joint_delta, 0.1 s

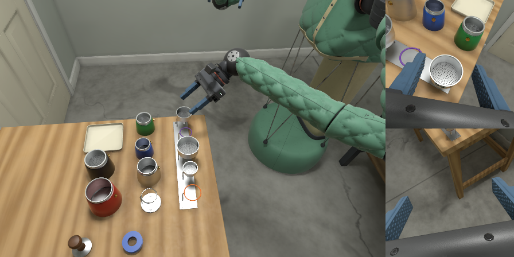R joints 47 30 -33 138 -116 87 14, 591 -5 278, 37 69 -61, 89 -45 3, 110. L joints 72 64 -82 123 -156 75 82, 793 356 118, 79 21 -58, 26 -97 -1, 65. Torso joints 622. Camera 903 950 757, -13 -60 -79, -98 18 3

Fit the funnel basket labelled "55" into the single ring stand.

R498500499500499499499500 L494494488484486484508500 T502
